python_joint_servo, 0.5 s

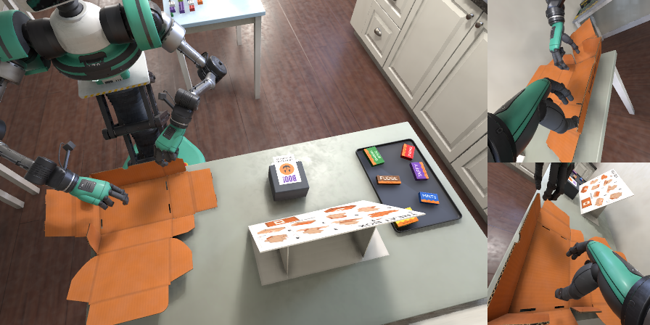R joints 70 35 -65 87 81 -62 -23, 549 -41 103, 1 1 -100, 39 92 1, 76, tips 15 1 125, 24 92 126, 6 93 126, -10 40 66, -21 39 59. L joints 18 39 -7 121 65 -76 -23, 459 168 123, 11 -12 -99, -59 79 -17, 34, tips 16 -22 124, 23 -70 125, 6 -70 125, -10 -40 65, -21 -39 58. Torso joints 255. Base. Camera 1030 303 927, -50 11 -86, 28 96 -4
right.servo_j([1.215, 0.604, -1.143, 1.526, 1.420, -1.078, -0.406])
right.gripper.move(0.076)
right.move_thumb(0.015, 0.001, 0.125)
right.move_index(0.024, 0.092, 0.126)
right.move_middle(0.006, 0.093, 0.126)
right.move_ring(-0.010, 0.040, 0.066)
right.move_little(-0.021, 0.039, 0.059)
left.servo_j([0.312, 0.684, -0.131, 2.113, 1.132, -1.328, -0.397])
left.gripper.move(0.034)
left.move_thumb(0.016, -0.022, 0.124)
left.move_index(0.023, -0.070, 0.125)
left.move_middle(0.006, -0.070, 0.125)
left.move_ring(-0.010, -0.040, 0.065)
left.move_little(-0.021, -0.039, 0.058)
torso.move(0.255)
base.move(0.000, 0.000, 0.000)

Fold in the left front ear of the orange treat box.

right.servo_j([1.118, 0.578, -1.170, 1.460, 1.379, -0.971, -0.477])
left.servo_j([-0.019, 0.615, -0.041, 2.139, 1.034, -1.030, -0.482])
left.gripper.move(0.041)
left.move_thumb(0.015, -0.018, 0.125)
left.move_index(0.024, -0.074, 0.126)
left.move_middle(0.006, -0.075, 0.125)
left.move_ring(-0.010, -0.040, 0.066)
left.move_little(-0.021, -0.039, 0.060)
